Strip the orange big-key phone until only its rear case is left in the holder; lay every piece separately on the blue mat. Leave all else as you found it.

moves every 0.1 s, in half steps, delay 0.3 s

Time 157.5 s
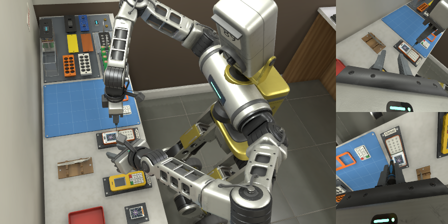C552 R478725420500600500526500403016e486648487 L480717381442565549565500576034e562648313

R502502499500382500500
R502502499500384500500
R503502501499384498500e498512505
R503502501499382498500
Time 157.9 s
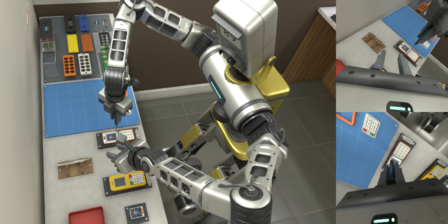C552 R478725419500600501595500468016e484652489 L480717381442565549565500576034e562648313

R503502501499382498500
R503502501500384500500e497512503
R503502501500384500500
R501502504500382500500
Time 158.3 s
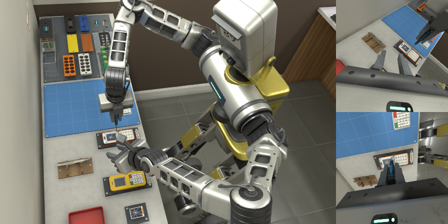C552 R478725419500600500586500552016e484655490 L480717381442565549565500576034e562648313

R501502504499382498500e498512505
R501502504501384497500
R499502503502384499500
R498502501500382500500e499506503
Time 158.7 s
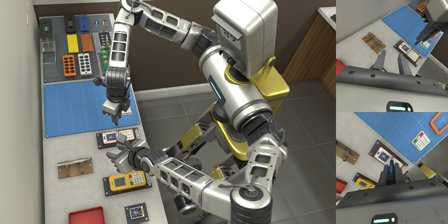C552 R479725420500600500516501599016e483658491 L480717381442565549565500576034e562648313

R499502503500382500500
R498500501500390500500
R498496501500432500500
R498492501500482500500
